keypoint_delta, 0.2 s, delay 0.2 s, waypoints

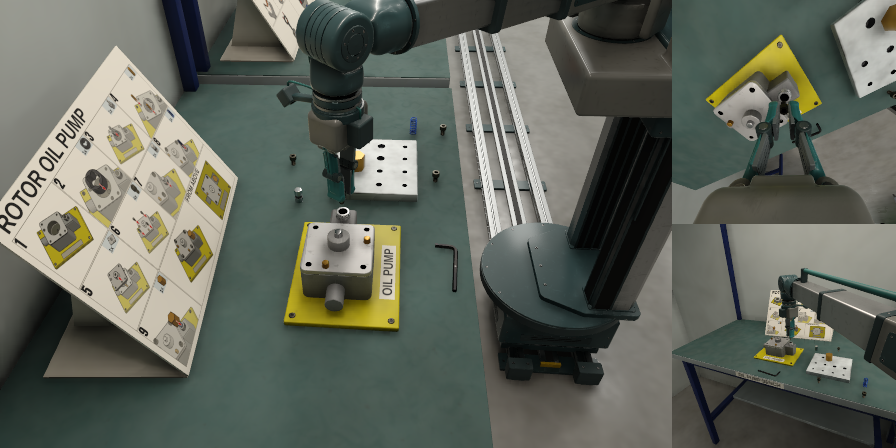R -10 498 634, 0 100 0, 62 0 78, 11. Base. Camera 1477, -2 67 74, 100 3 0

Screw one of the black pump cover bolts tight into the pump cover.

R463510472520500503477500495 B500500500
